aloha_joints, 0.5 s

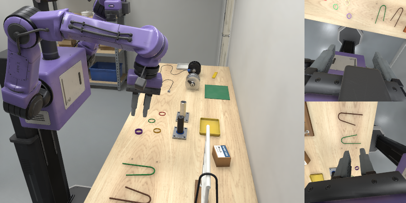R joints 163 9 4 85 136 108 46, 481 -277 284, -17 0 -99, -96 -23 17, 24. L joints 150 1 81 61 89 146 -172, 356 -46 449, 0 0 -100, 0 -100 0, 94. Torso joints 695. Camera 641 -932 670, -16 87 -47, 98 18 -1
[2.618, 0.023, 1.410, 1.059, 1.558, 2.545, -3.006, 1.00, 2.842, 0.165, 0.078, 1.476, 2.365, 1.882, 0.798, 0.26, 0.695]

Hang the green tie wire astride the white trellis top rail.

[2.620, 0.021, 1.409, 1.056, 1.557, 2.548, -3.010, 1.00, 2.669, 0.303, 0.310, 1.703, 2.320, 1.425, 0.380, 0.26, 0.695]
